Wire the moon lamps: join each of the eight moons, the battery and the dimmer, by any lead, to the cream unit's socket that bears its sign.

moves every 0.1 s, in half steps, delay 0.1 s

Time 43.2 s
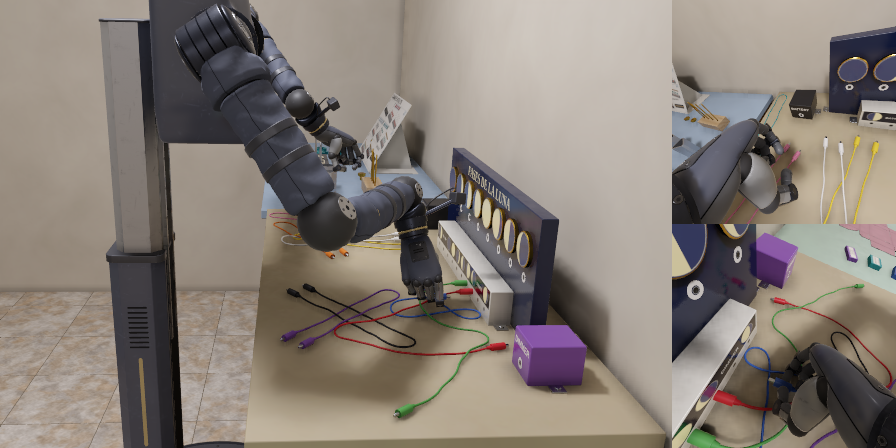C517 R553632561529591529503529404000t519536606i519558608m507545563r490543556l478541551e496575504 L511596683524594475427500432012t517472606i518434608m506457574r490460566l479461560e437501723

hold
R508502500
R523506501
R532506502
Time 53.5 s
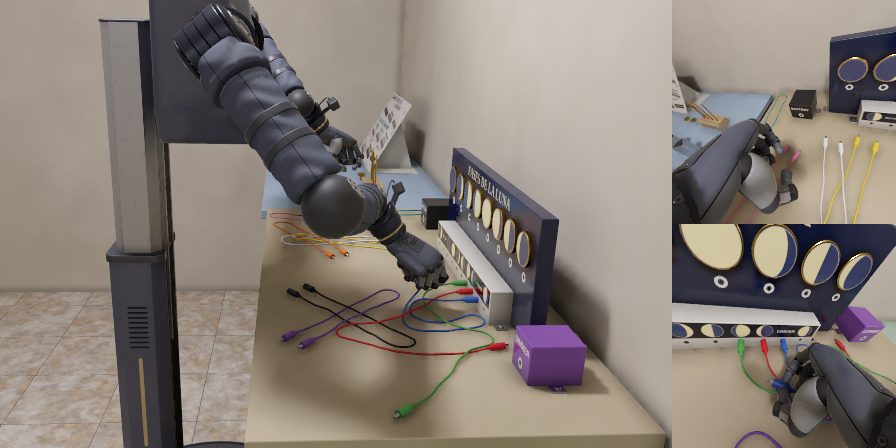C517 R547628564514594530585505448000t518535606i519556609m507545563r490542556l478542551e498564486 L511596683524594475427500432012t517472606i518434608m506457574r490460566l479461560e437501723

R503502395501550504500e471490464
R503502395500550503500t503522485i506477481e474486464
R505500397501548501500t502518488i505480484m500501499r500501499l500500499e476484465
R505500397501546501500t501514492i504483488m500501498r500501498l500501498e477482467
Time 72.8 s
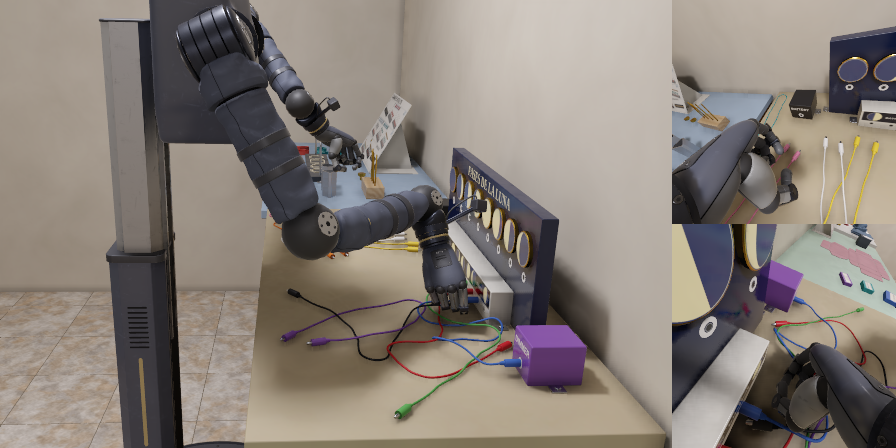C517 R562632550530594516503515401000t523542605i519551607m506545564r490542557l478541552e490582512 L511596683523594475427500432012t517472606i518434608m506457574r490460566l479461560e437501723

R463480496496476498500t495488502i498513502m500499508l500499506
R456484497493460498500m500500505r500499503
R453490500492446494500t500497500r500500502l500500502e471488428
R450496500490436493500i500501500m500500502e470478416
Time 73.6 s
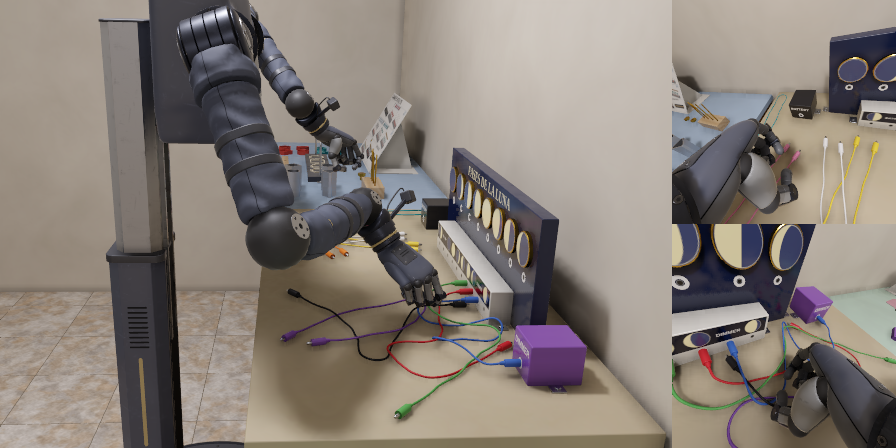C517 R542629550522594525569503427008t518531606i518564608m506544574r490540566l478539559e478576487 L511596683524594475427500432012t517472606i518434608m506457574r490460566l479461560e437501723

R476526501499466496500
R484530501500482497500
R493528498500494497500t500501500
R497522500
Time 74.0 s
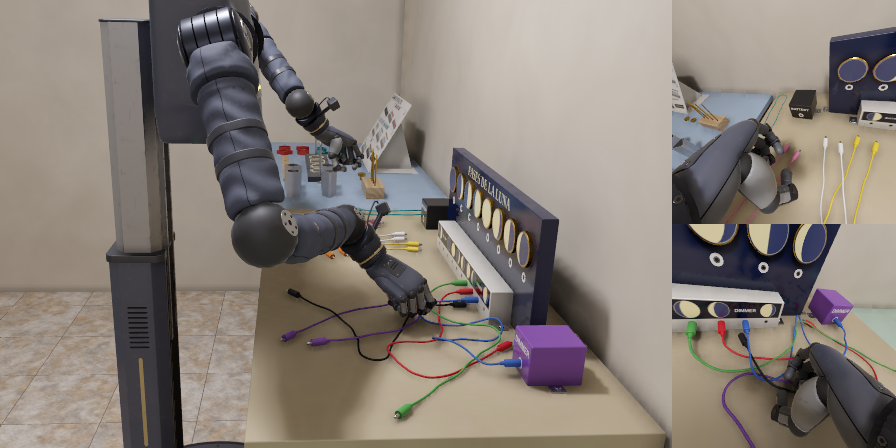C517 R538635550519594528582500443008t518531606i518564608m506544574r490540566l478539559e474573479 L511596683524594475427500432012t517472606i518434608m506457574r490460566l479461560e437501723

R500514500
hold
Ri500499500
Ri500498500
hold
Rt500503500i501495500
R499502501
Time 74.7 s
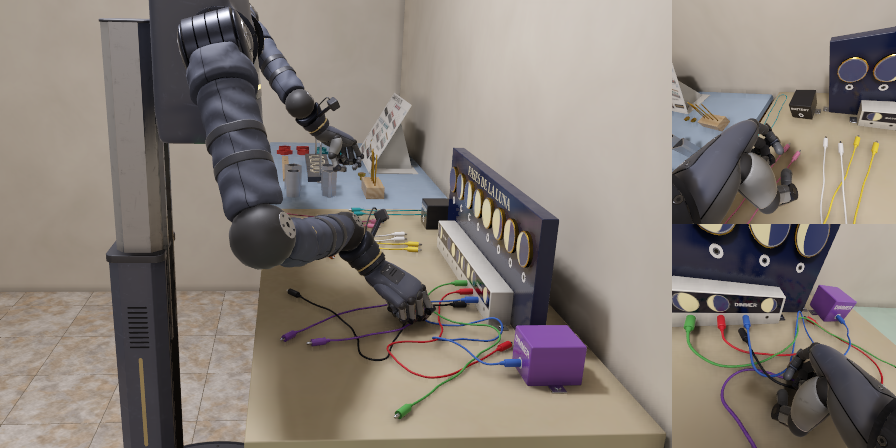C517 R538637550520594528582500443006t518532606i518563608m506544574r490540566l478539559e473573480 L511596683524594475427500432012t517472606i518434608m506457574r490460566l479461560e437501723

R497502503t500503500i501495500
Rt500502500i500495500
R499504501t500502500i500495500
Ri500495500
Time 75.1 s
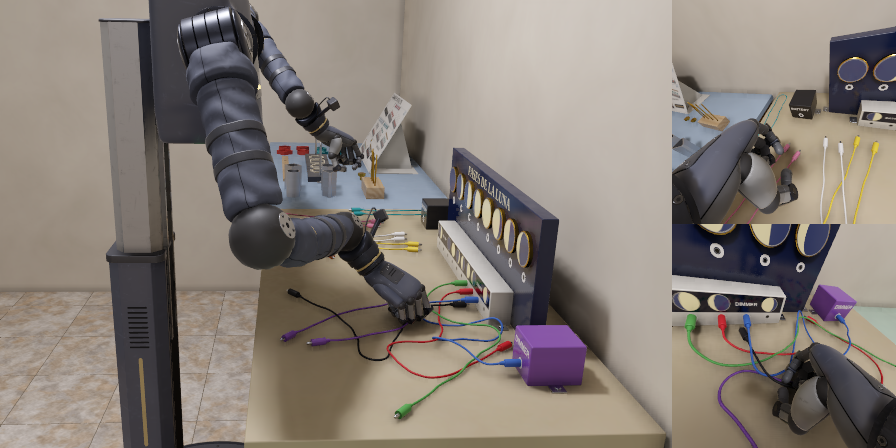C517 R537637550520594528582500443000t518536606i519557608m506544574r490540566l478539559e473574480 L511596683524594475427500432012t517472606i518434608m506457574r490460566l479461560e437501723

Rt500502500i501495500
Rt500502500i501495500
R496502498t500503500i501495500
R489496497t500504500i499500500
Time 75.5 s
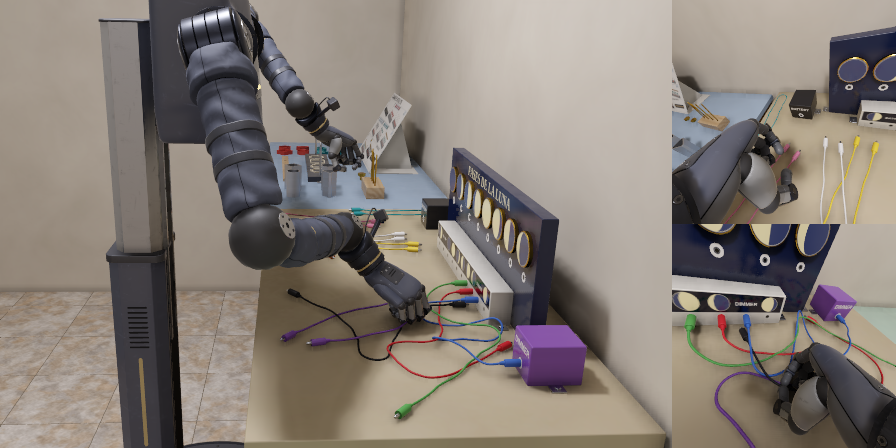C517 R537637550520594528582500443000t518537607i519553608m506544574r490540566l478539559e473574480 L511596683524594475427500432012t517472606i518434608m506457574r490460566l479461560e437501723

R480492494t499505500e496492487
R472490488500504500500t500506499e491490484
R465488486500506500500t500506499
R459492489500508500500t500506499i500499499
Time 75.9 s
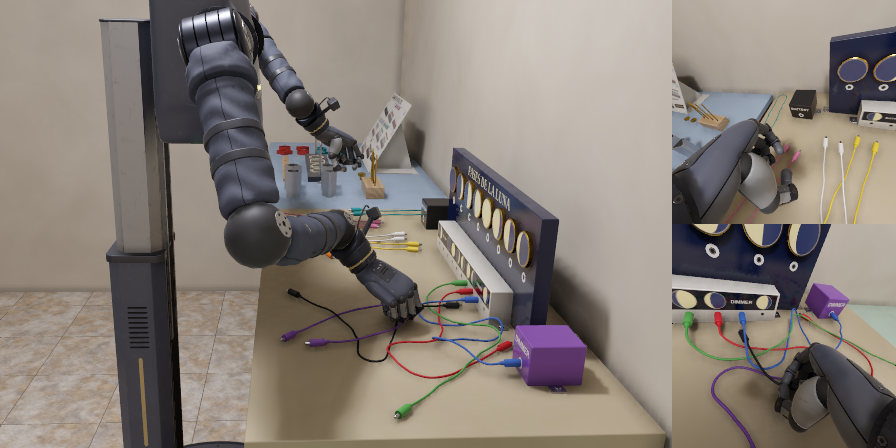C517 R533636549520594528581500442000t517540608i519555609m506544574r490540566l478539559e472572478 L511596683524594475427500432012t517472606i518434608m506457574r490460566l479461560e437501723

R461496490500510500500t501506495i501493496m500500499r500500499
R461498490500510500500t502513490i503486491m500500497r500500497l501501498
R459500489500510500500t504519485i505480486
R461500487500512500500m500500497r500500497l501501497
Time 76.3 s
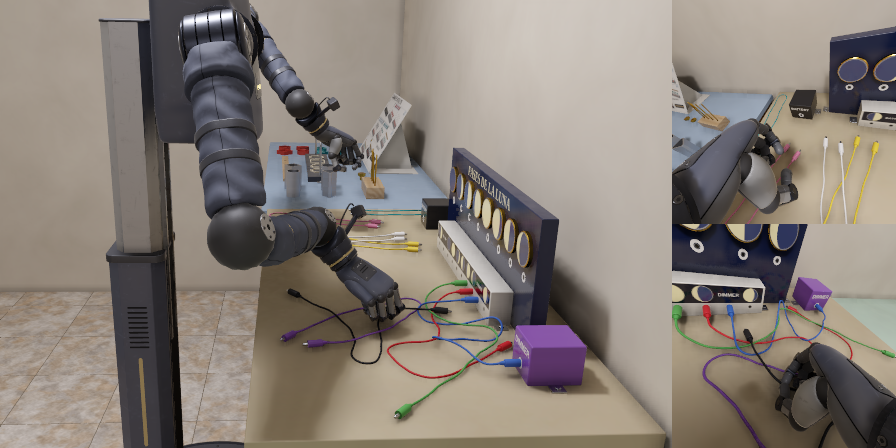C517 R524635546522594526577500436000t517542607i519553608m506544572r490540564l479539558e466572476 L511596683524594475427500432012t517472606i518434608m506457574r490460566l479461560e437501723

R462502486500512500500m500500497r500500497e482498495
R461504485500510500500i504483488m500500497l500500498e485496492
R462504483499510501500m500500497r500500497l500500498
R462504483499510501500m500500497l500500498
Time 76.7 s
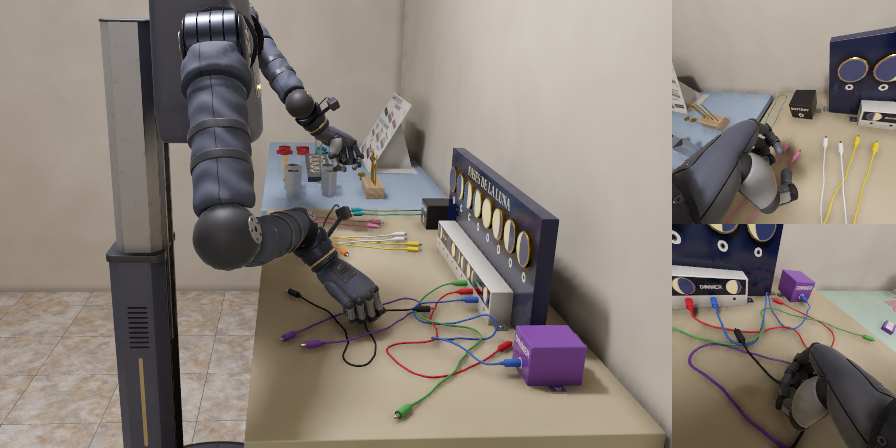C517 R515635543524594524571500430000t517543606i519552608m507544569r490540561l479540555e462572475 L511596683523594475427500432012t517472606i518434608m506457574r490460566l479461560e437501723

R462504483500508500500m500500497r500501497l500501498
R462504483500508500500m500500497r500501497l500501498
R468504483500506500500m500500497l500501498
R475504488r500501498l500501498
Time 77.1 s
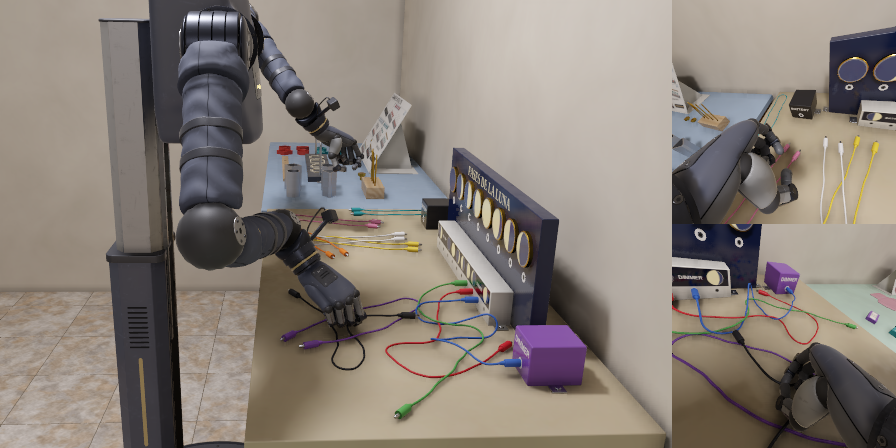C517 R507636539526594522567500425000t517543607i519552608m507544565r490541558l478541553e456571473 L511596683524594475427500432012t517472606i518434608m506457574r490460566l479461560e437501723

R482504492m500501498
Rr500501499
Rr500502499
R500500500
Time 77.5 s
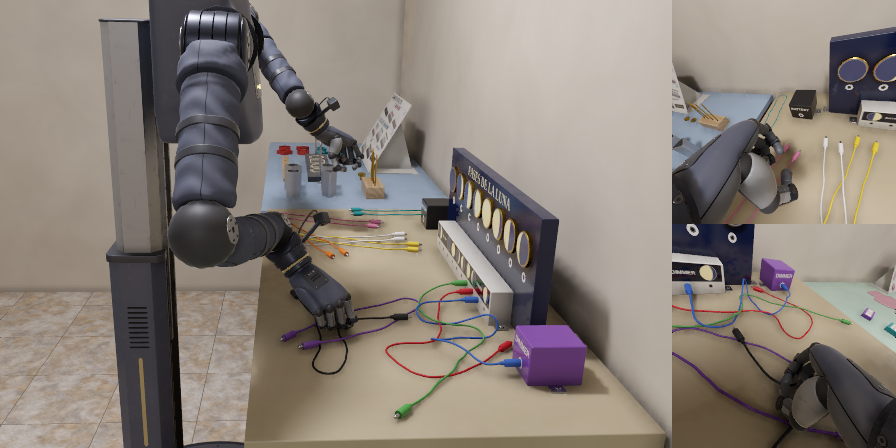C517 R504637538526594522566500425000t517543607i519552608m507545563r490542556l478542551e454570471 L511596683524594475427500432012t517472606i518434608m506457574r490460566l479461560e437501723

hold
hold
R500484500500502500500t504518487i504484488
R504466502500508500500t502509493i502492493m500499503r500499502l501499502
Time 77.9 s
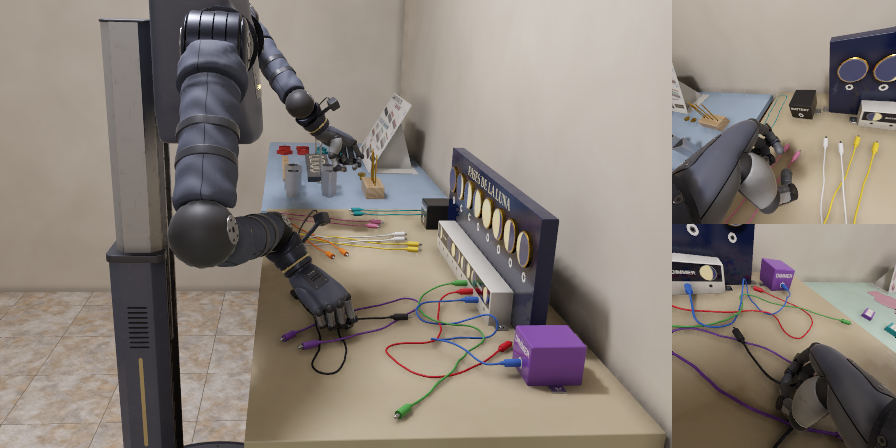C517 R504636538526594522566500425000t517543606i519552608m507545563r490543556l478542551e454570471 L511596683524594475427500432012t517472606i518434608m506457574r490460566l479461560e437501723

R515456505500518500500t501494498i500506498m500499504r500498506l501499503e511512512
R531454509500528500500t500486500i498513500m500500507r500496507l501498507
R550462516500540500500t500485501i498514501m500500505r500498507
R563472520500548500500m499500506l500499504
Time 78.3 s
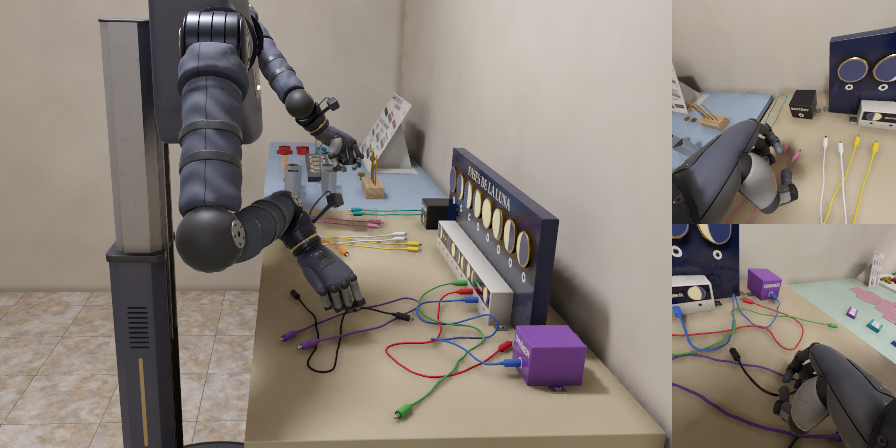C517 R509627539529594518553500415004t517534606i518561607m507544568r490540562l479540556e456573475 L511596683524594475427500432012t517472606i518434608m506457574r490460566l479461560e437501723

R564482522500546500500t500496500i500503500m499499505r500501503
R559490522500540500500l500500501
R550504516500532500500t500501500i500499500m500500502l500500501e515534577
R541514511500522500500e498528565
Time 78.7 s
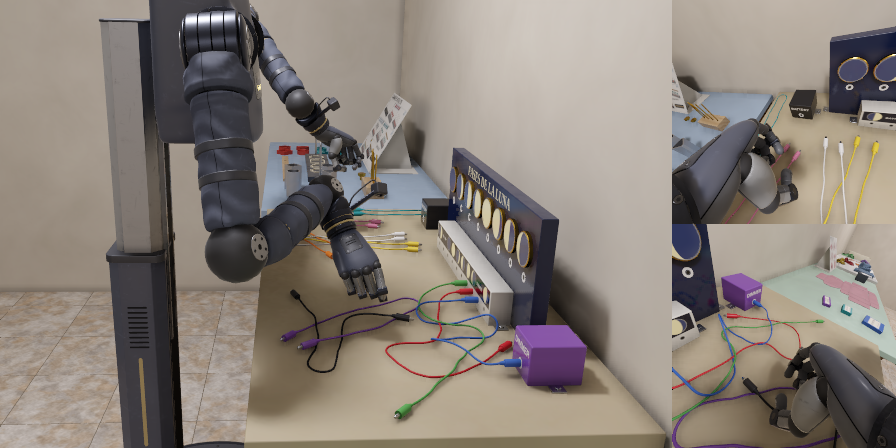C517 R523623543533594508522500403013t517527606i518567608m506543574r490541566l479539559e462584492 L511596683524594475427500431012t517472606i518434608m506457574r490460566l479461560e437501723

R522522506500512500500e490518542
R511522503e489508521
R504514499e493502507
Re496500501
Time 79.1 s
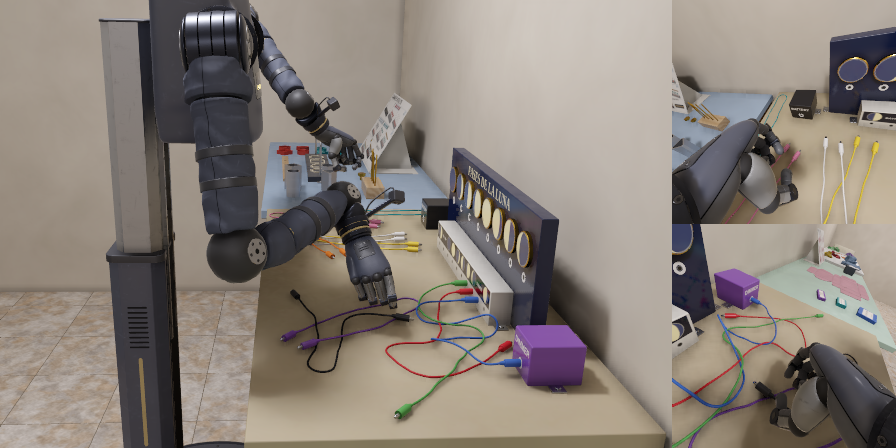C517 R527628544533594505514500401013t517528607i517567608m506543574r490541566l478539559e461588502 L511596683524594475427500432012t517472606i518434608m506457574r490460566l479461560e437501723

hold
R500500500
R501500501
R507506504500510500500e495510527
R514514506499520499500e489518552
